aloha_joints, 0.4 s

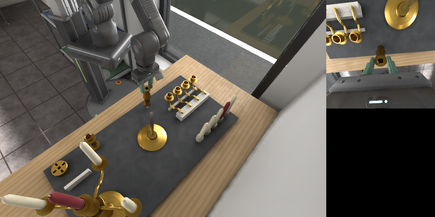R joints 29 40 94 0 46 -2, 433 -278 159, -1 0 -100, -45 -89 0, 36. Torso joints 468. Camera 649 -738 742, -16 54 -83, 94 33 4
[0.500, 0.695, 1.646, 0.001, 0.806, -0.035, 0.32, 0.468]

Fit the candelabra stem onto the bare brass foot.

[0.511, 0.555, 1.545, 0.001, 1.046, -0.046, 0.23, 0.468]
